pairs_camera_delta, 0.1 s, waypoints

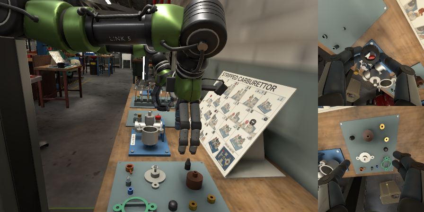R 55 66 435, -5 96 28, 7 29 -96, 99, tips 0 -59 145, 12 57 147, -12 57 147. L 17 0 778, -6 95 30, 73 25 -64, 38, tips 0 27 145, 12 -28 147, -12 -28 146. Base. Camera 331, 6 -96 -28

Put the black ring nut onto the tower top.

R: position x=+1 y=+0 z=+1 rotation rx=+0.1 ry=-0.8 rz=-0.4 grip=+1 thumb thumb_x=+0 thumb_y=+0 thumb_z=+0 index index_x=+0 index_y=+0 index_z=-1 middle middle_x=+0 middle_y=+0 middle_z=-1 | L: position x=-45 y=-6 z=-89 rotation rx=+0.0 ry=-5.9 rz=-1.5 grip=-14 thumb thumb_x=+0 thumb_y=-13 thumb_z=-4 index index_x=+0 index_y=+12 index_z=-3 middle middle_x=+0 middle_y=+10 middle_z=-3 | base forward=+0 left=+0 turn_left=+0.0
